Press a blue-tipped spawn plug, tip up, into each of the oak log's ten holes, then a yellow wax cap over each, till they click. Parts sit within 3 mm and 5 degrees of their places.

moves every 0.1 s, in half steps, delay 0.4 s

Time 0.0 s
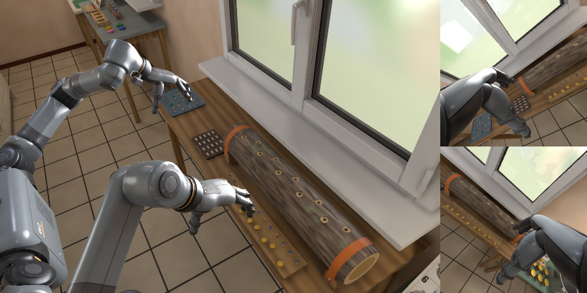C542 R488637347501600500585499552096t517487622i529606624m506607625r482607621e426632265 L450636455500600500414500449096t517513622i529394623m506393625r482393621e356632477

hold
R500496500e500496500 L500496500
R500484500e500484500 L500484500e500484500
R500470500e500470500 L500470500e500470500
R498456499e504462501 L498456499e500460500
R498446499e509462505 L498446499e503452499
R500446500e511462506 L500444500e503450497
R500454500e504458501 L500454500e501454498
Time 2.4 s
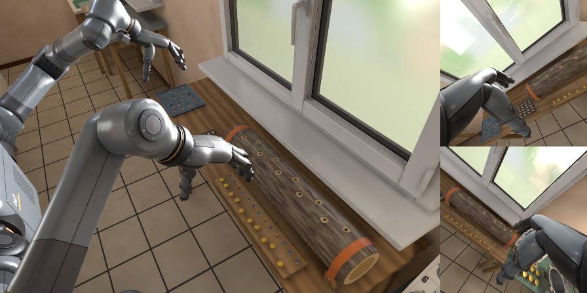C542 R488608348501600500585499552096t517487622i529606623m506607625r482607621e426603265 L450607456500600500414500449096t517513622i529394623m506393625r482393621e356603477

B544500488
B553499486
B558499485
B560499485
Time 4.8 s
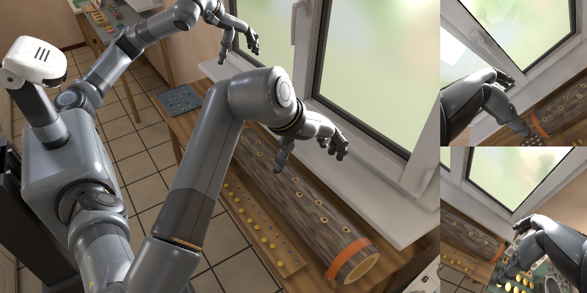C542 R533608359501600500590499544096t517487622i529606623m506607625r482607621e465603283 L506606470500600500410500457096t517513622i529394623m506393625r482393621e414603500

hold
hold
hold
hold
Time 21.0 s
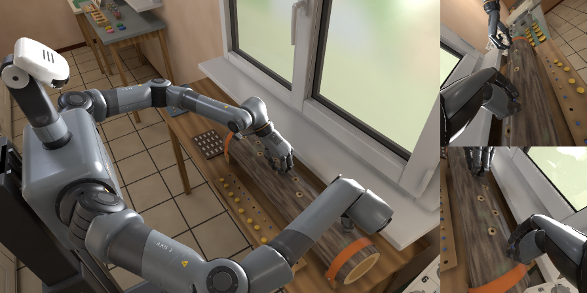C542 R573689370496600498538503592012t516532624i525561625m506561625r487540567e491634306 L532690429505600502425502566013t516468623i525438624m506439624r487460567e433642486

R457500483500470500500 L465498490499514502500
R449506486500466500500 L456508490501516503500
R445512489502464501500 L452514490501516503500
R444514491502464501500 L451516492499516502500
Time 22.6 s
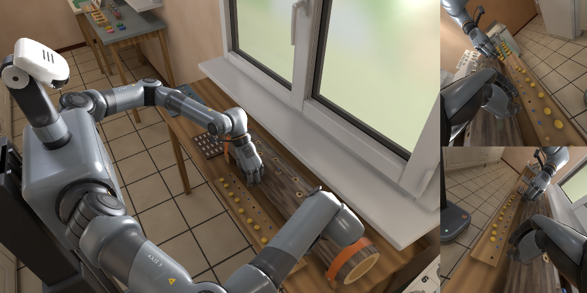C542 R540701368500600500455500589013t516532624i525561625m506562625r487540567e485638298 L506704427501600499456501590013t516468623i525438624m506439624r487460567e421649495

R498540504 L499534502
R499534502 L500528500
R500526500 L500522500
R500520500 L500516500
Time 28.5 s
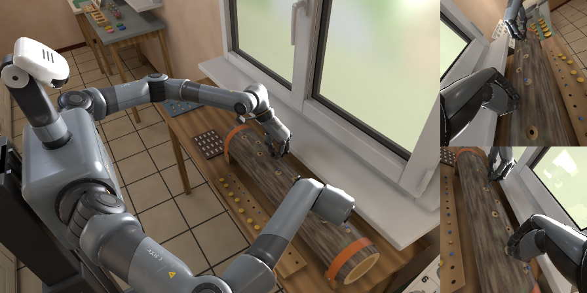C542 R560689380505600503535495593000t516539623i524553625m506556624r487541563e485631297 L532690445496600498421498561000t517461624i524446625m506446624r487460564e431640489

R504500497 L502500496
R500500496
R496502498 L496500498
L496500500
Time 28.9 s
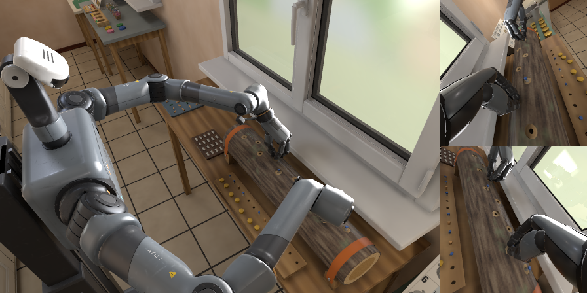C542 R560689380505600503535495593000t516539623i524553625m506556624r487541563e485632297 L532690445496600498421498561000t517461624i524446625m506446624r487460564e431640489

L497502501
Rt501503500 L501502503
L502502501
R500500500 L500500500
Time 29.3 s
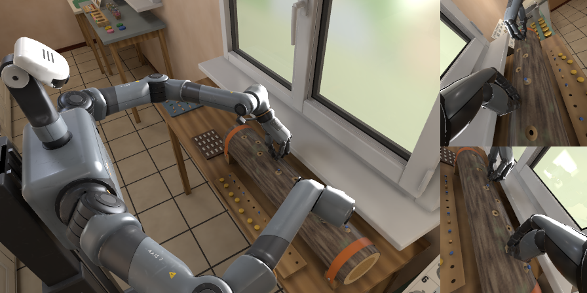C542 R560689380506600504535495593000t516539623i524553625m506556624r487541563e485631297 L532690444496600498421498561000t517461624i524446625m506446624r487460564e431640489

hold
R500500500
hold
R500502500 L499502502
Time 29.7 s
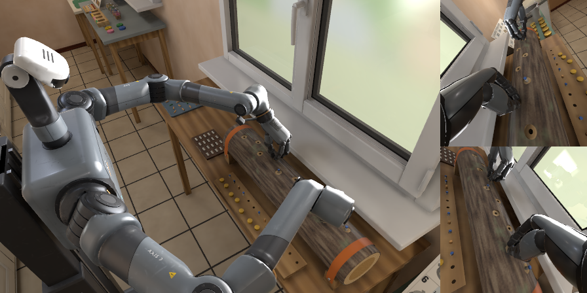C542 R560690380505600503535495593000t517539624i524553625m506556624r487541563e485632297 L532691445496600498421498561000t517461624i524446625m506446624r487460564e431641489

R501502498 L497502501
R501502498
hold
hold
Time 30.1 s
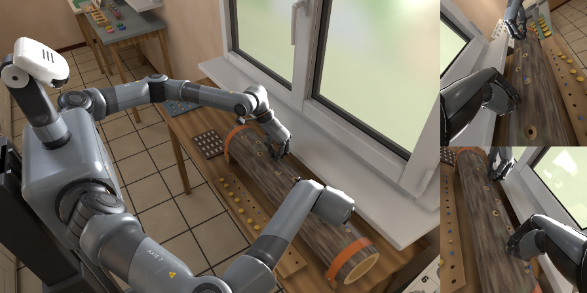C542 R560690380505600503535495593000t517539624i524554625m506556624r487541563e485632297 L532691445496600498421498561000t517461624i524446625m506446624r487460564e431641489

R500502500t500502500 Lr500499499
Rt500501500m500499500 Lt500498499i500501499m500500499r500499500
Rt500499500i500501500m500501500 Lt500501500i500498500m500498500r500500502
Rt500499500i500502500m500502500 Lt500503500i500496500m500496500r500501504
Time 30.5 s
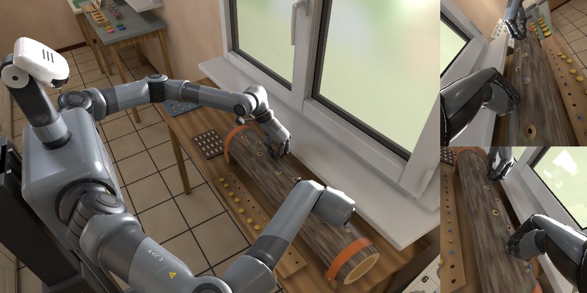C542 R560690379506600504535495593000t517539624i524554625m506556624r487541563e485632297 L532691445496600498421498561000t517461624i524446625m506446624r487460564e431641489

Rt500498500i500503500m500503500 Li500496500
Rt500497500i500503500m500503500 L500500500i500497500
Ri500503500
hold
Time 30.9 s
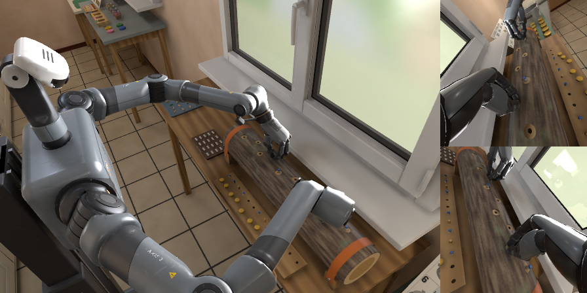C542 R560690379506600503535495593001t517538624i524554625m506557624r487541563e485632297 L532691445496600498421498561002t517462624i524444625m506444624r487460565e431641489

Rt500498500i500502500m500502500 Lt500502500i500498500m500498500
Rt500498500i500502500m500502500
Rt500498500i500502500
Ri500502500m500500501r500500502
R500498500t500498499i500503500m500501500 Lt500502500i500499500m500498500
R500490500r500499503 L500492500
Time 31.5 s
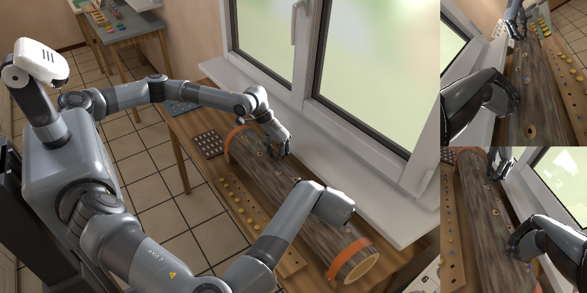C542 R560690379505600503535495593009t517534624i525559625m506561624r487541563e485632297 L532691445496600498421498561009t517466624i525440625m506440624r487460567e431641489

R500482500 L500482500i500499500m500499500
R497476501t500499500 L498476499
R494476499500498500500r500500501 L494476495
R483480494500486500500 L479480488498508499500
R470488488499472502500 L466490483499514497500
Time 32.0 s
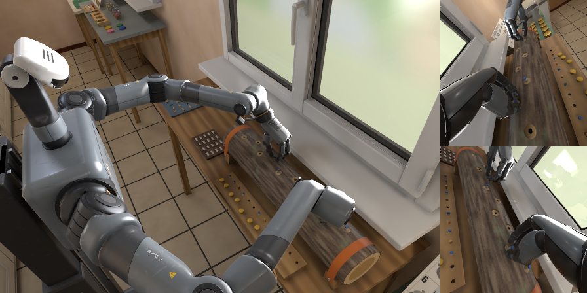C542 R560688379506600503535495593013t517532623i525562625m506562624r487540566e485631297 L532689445496600498421498561013t517468624i525439625m506438624r487460567e431640490

R458500486497464501500 L453502482501518498500
R451510487497462501500 L446510478501520498500
R448518488496462503500 L443514479500522500500e472506522
R449520491498462504500 L443518479500522500500e472506520
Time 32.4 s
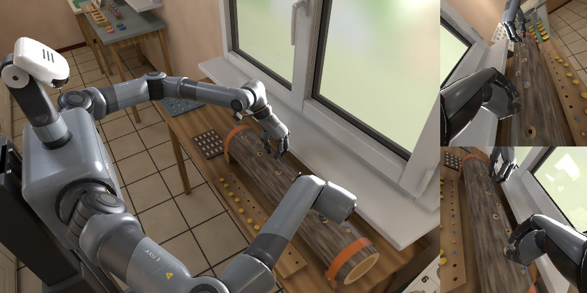C542 R558685379505600504529495596014t517532623i525562625m506562624r487540567e484630296 L529685443496600497423499564013t517468624i525439625m506438624r487460567e430639491

R450528493499462502500 L444522482500522500500e471510519
R453534495497462501500 L446528483499522497500e472512517
R461540499496462503500 L452534485499520497500
R469546505496462503500 L458542491500520500500
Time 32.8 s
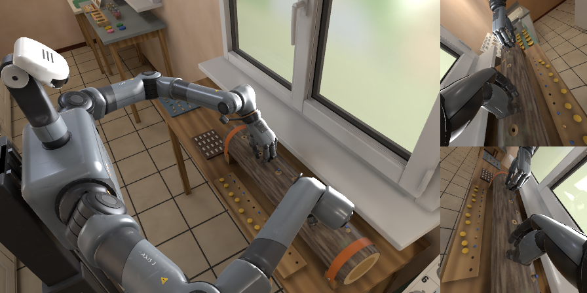C542 R547687376504600503501497600014t517532623i525562625m506562624r487540567e482629293 L518687439498600499433499574013t517468624i525439625m506438624r487460567e424641496

R476554508497462501500 L468552498500522500500
R482556509497462501500e517530528 L476558499501522498500
R487556509498466504500e521526535 L481560502501518498500
R490554511499474502500e517530533 L487560505500514500500
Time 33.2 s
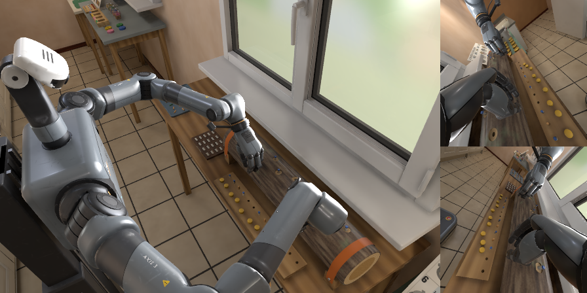C542 R537696375502600502470499595014t517532623i525562625m506562624r487540567e483634295 L506695435500600499447500585013t517468624i525439625m506438624r487460567e417644500

R492550507498486499500 L491556505500508500500
R494546504498494499500 L495552502
R497540501 L497544501
R500534500 L500538500
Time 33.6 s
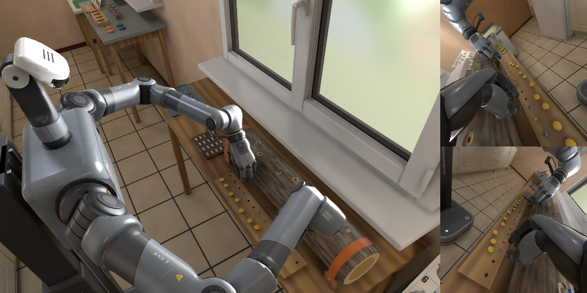C542 R534707377501600501449499586014t517532623i525562625m506562624r487540567e486639300 L502706435501600500458501591013t517468624i525439625m506438624r487460567e415648499

R502526501 L502528501
R502520501 L500520500
L499512502
R498502499
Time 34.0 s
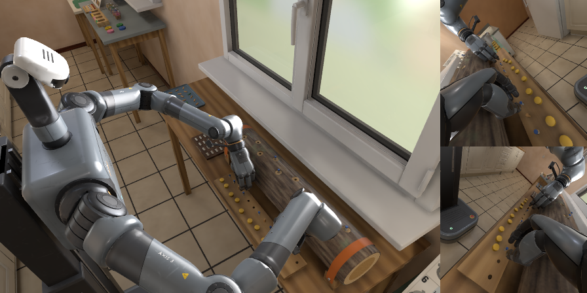C542 R533717378501600500445500583014t517532623i525562625m506562624r487540567e487645304 L501718436501600500460501592013t517468624i525439625m506438624r487460567e415654497

L498500499
hold
R499500502
R496506509502502501500 L503506495
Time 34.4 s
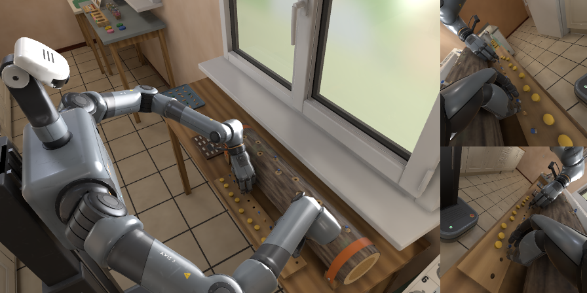C542 R534720378501600500445500584014t517532623i525562625m506562624r487540567e487647304 L501721436500600499460501592013t517468624i525439625m506438624r487460567e415655496

R491514514 L504514491
R493516510 L504518493
R496514503 L502516496
R500510500 L501510498
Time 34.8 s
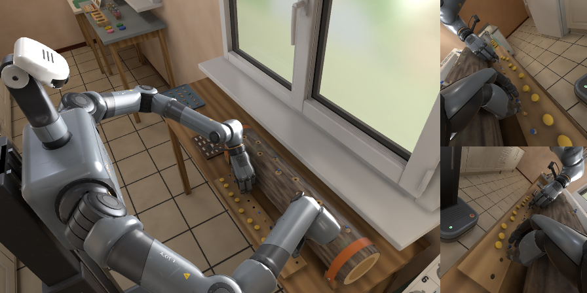C542 R533721379501600501446500584014t517532623i525562625m506562624r487540567e487647304 L501721436501600499460501592013t517468624i525439625m506438624r487460567e415655496

R500506500 L498504499
hold
L499500502
R500500500
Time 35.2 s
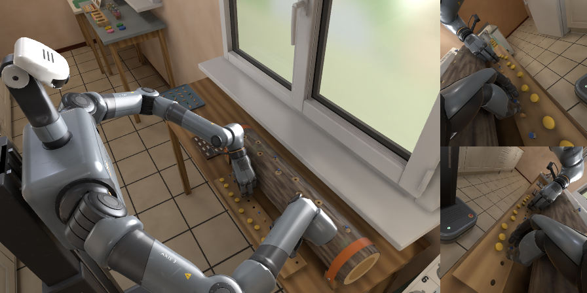C542 R532724380501600501446500584014t517532623i525562625m506562624r487540567e487649305 L502725434500600499460501592013t517468624i525439625m506438624r487460567e416657495

L500500500
Rt500502500i500498500m500498500 Lt500496500i500503500m500502500
Rt500505500i500495500m500496500 Lt500494500i500505500m500504500
Rm500496500 Lm500504500
Rt500504500i500495500m500496500 Lt500495500i499505500m500505500
Rt500504500i500495500m500496500 Lt500495500i499505500m500505500
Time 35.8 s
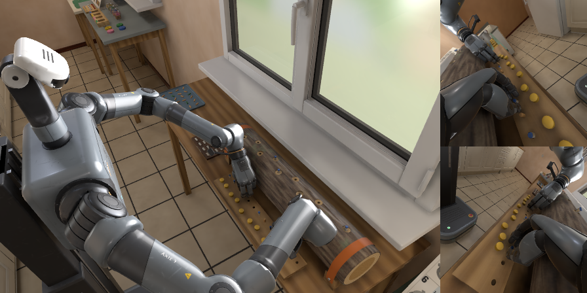C542 R532724380501600501446500584014t517532623i525562625m506562624r487540567e487649305 L502725435501600499460501592013t517468624i525439625m506439624r487460567e416657495

Rt500504500i500495500m500496500 Lt500495500i500505500m500505500
Rt500504500i500495500m500495500 Lt500498499i500502499m500500499
Rt500501500i500499500m500499500 Lt501496498m500500499r500500498
Rt501503499i500499499r500500499 Li500501499
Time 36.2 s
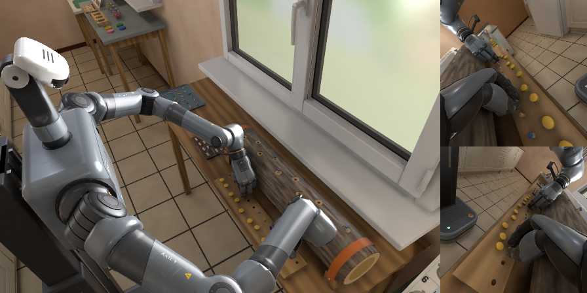C542 R532724380501600501446500584004t517537623i524557625m506557624r487540567e487649305 L502725435501600499460501592002t517462624i524444625m506443625r487460567e416657495

R500494500i500499499m500500499r500500498 L500494500r500500497
R498484499t500505499i500497499m500497499r500500497 L500486500
R498472499t500504499i500496499 L500474500
R498464499 L498466499
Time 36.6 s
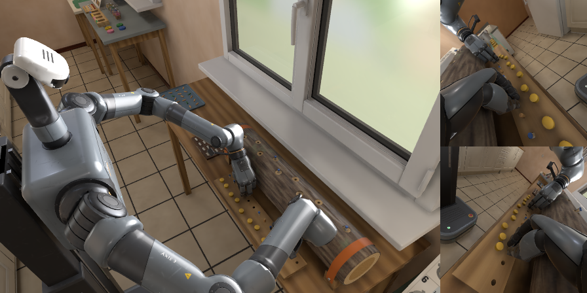C542 R532724380501600501446500584000t517538624i524554625m506555625r487540567e487649305 L502725435501600499460501592000t517461624i524445625m506444624r487460566e416657495

R500452500 L497456501
R502442501500502500500 L498450504r500499499e497474514
R505434503499510502500e501464485 L499442506498494499500e494470517
R507432504499520502500 L500436509498486499500
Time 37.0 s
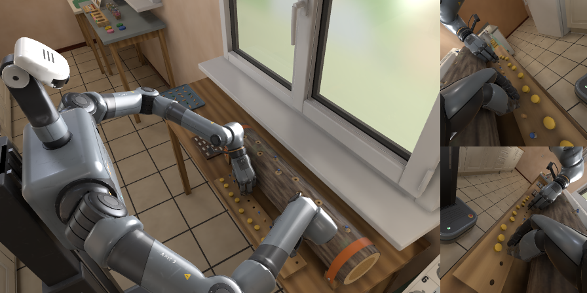C542 R532720380501600501446500584000t517539624i524553625m506555625r487540564e487647304 L502721435501600500460501592000t517460623i524445625m506444624r487460564e416655496

R510430507499528502500 L501434512501480498500
R515432510499534502500 L502434514501478498500
R526436515497536501500 L508436520501478498500
R537444520497536501500 L516442526501476498500
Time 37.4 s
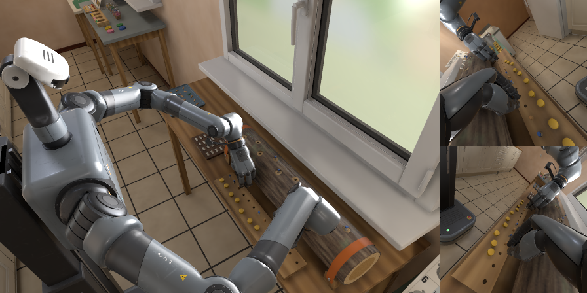C542 R533709380501600501448500586000t517539624i524552625m506554625r487540564e487642302 L501711435501600499459501591000t517460623i524445625m506444624r487459563e415651499

R547456527499534502500 L527450531499476497500
R554466531499534502500 L535458537499476497500
R558474533497536501500 L541468540500476500500
R558480535498536499500e523494536 L545474540500476500500
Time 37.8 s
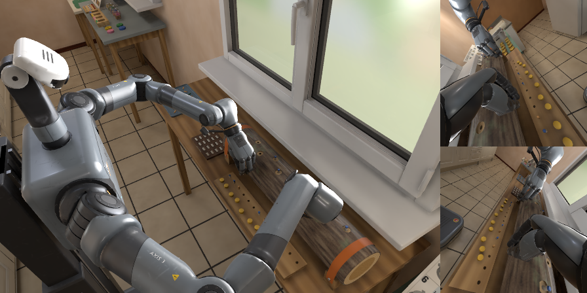C542 R537693383500600499473501596000t517539624i524552625m506554625r487540564e486634299 L502696439503600500443501582000t517460623i524445625m506444624r487459563e411644503

R557484534498534499500 L543480534501478498500
R550490529498534499500 L538490532502478496500
R539504521498534499500 L529504523502478496500
R528516516501530498500 L521516512501480498500
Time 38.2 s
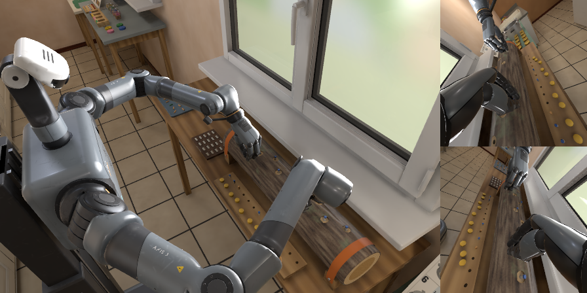C542 R549686389497600498499502600000t517539624i524552625m506554625r487540564e491634306 L510687447503600500429502571000t517460623i524445625m506444624r487459563e413641503

R514520509501518498500 L510520503501488498500e501504498
R504518502 L504516502
L500508500500498500500
R498504499
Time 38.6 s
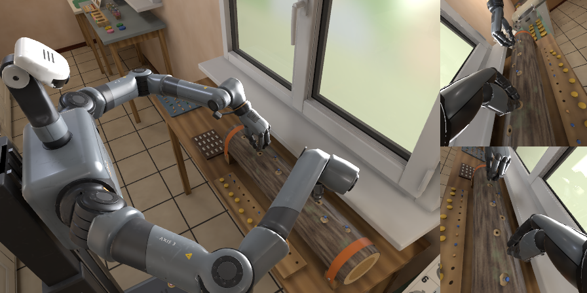C542 R559685395496600498524503597000t517539624i524552625m506554625r487540564e493634311 L518686453505600501419503558000t517460623i524445625m506444624r487459563e415642502

hold
hold
R500500500 L499502502
R500502500 L500504500
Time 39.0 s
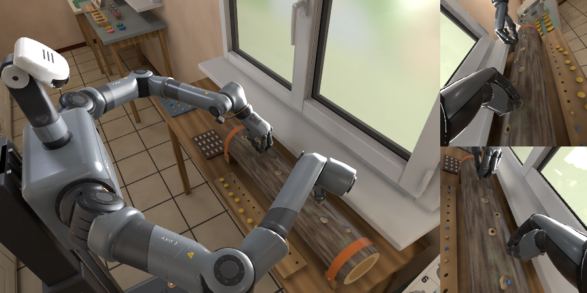C542 R560688395497600499529502596000t517539624i524552625m506554625r487540564e493635311 L519689453505600502416503555000t517460623i524445625m506444624r487459563e415642502

R500504500 L500504500
R500504500 L498504499
R499504502 L497504501
L499502502
R500500500
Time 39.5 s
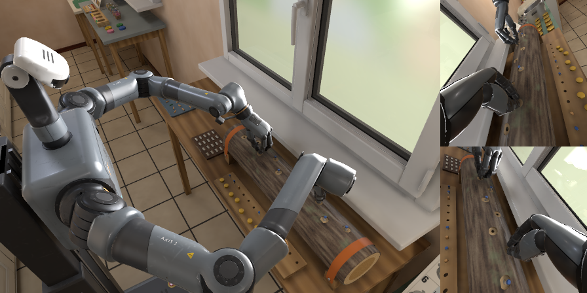C542 R560688395497600499529502596000t517539624i524552625m506554625r487540564e493635311 L519690453505600502416503555000t517460623i524445625m506444624r487459563e415642502

R503500499 L503500499
R501502498
R499502497 L499500497
hold
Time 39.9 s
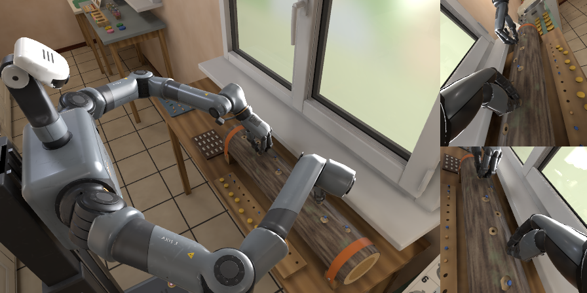C542 R560689396497600499529502596000t517539624i524552625m506554625r487540564e493635311 L519690454505600502416503555000t517460623i524445625m506444624r487459563e414642502

R496500498 L496502500
R497500501 L497502501
R499502502 L502502501
L502500501
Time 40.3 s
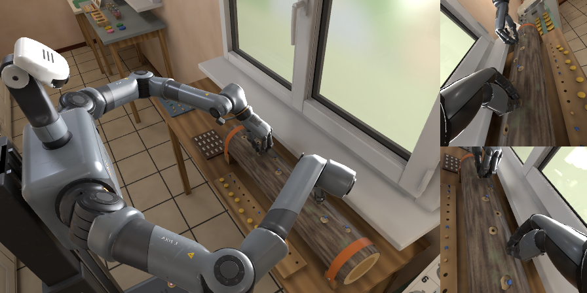C542 R560689395497600499529502596000t517539624i524552625m506554625r487540564e493636311 L519690453505600502416503555000t517460623i524445625m506444624r487459563e415642502

hold
hold
hold
R499500497 L499502502
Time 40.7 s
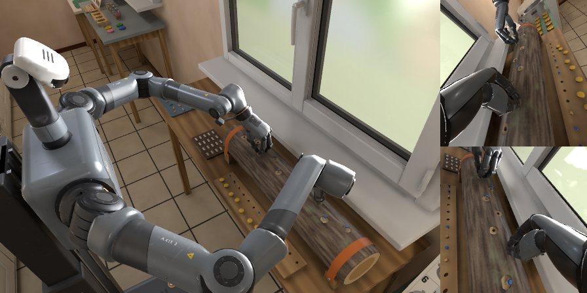C542 R560689395497600499529502596000t517539624i524552625m506554625r487540564e493636311 L519691453505600502416503555000t517460623i524445625m506444624r487459563e415643502

R499502497
L499502502
hold
L500502500
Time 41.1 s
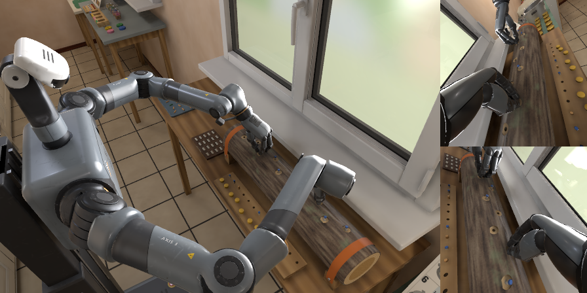C542 R560690395497600499529502596000t517539624i524552625m506554625r487540564e493636311 L519691453505600502416503555000t517460623i524445625m506444624r487459563e415643502

Rm500498499r500501499
Rt500502499i500500499m500500499r500501500 Lt500499500i500500499r500500501
Rt500499499i500503500m500502499r500500502 Lt500502500i500498500m500499500r500501502
Rt500497500i501506501m500503500r500500504 Lt500504500i500497500m500498500r500501504
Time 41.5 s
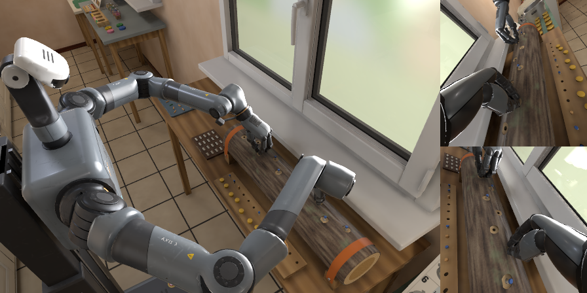C542 R560690395497600499529502596000t517539624i524552625m506554625r487540564e493636311 L519691454505600502416503555000t517460623i524445625m506444624r487459563e414643502

Ri501506500m500503500 Lt500504500i500497500
Li500497500
Rt500498500i500503500m500503500 Lt500503500i500497500m500496500
Rt500497500 Lm500496501
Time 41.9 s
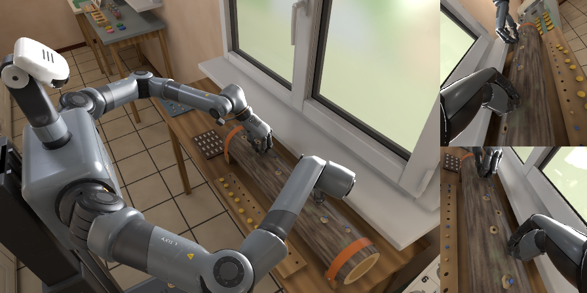C542 R560690395497600499529502596000t517538624i524553624m506555624r487541564e493636311 L519691454505600502416503555000t517461623i524445624m506444624r487459564e414643502

Rt500498500 Lt500502500
hold
Rt500498500i500502500m500502500 L500498500t500502500i500498500m500497500
R500492500 L500492500m500497500
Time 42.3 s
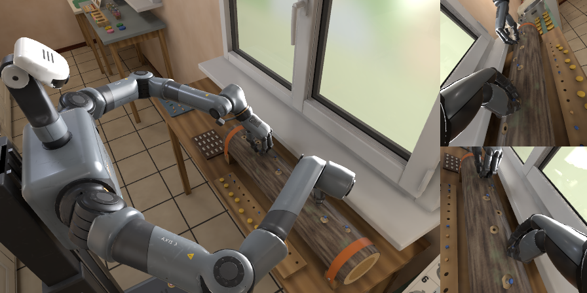C542 R560690395497600499529502596007t517535624i525559624m506559624r487541567e493636311 L519691454505600502416503555008t517465623i525441625m506441624r487460567e414643502

R500482500 L500482500m500498500
R496474498 L498476499m500501500
R492474498 L495476496500502500500m500501500
R479480492500488500500 L485480490500510500500
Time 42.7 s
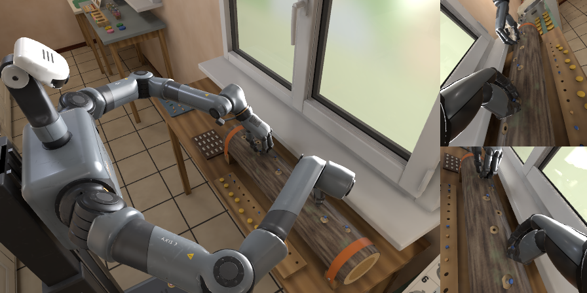C542 R560689395497600499529502596012t516533624i525561625m506561624r487541567e493636311 L519691454505600502416503555013t517467623i525439625m506438624r487460567e414642502

R465490485500474500500 L470488488500518500500
R451502483500468500500e489492477 L460500487499522502500
R443510484503466499500e486492473 L452510488499522502500
R438514485503464499500 L448516488499524502500
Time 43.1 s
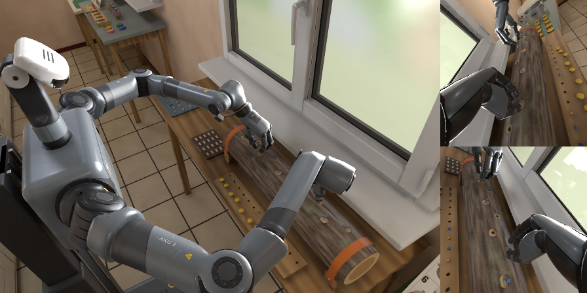C542 R557684394497600499526502597013t516532624i525562625m506562624r487541567e492634309 L518686453505600501418503557013t517468623i525438625m506438624r487460567e414641502

R439516488502464501500 L447522490499524502500
R440522491502464501500 L449528491498524504500
R444528492502466501500 L454534493498524504500
R448536497500466500500 L462540499501524503500
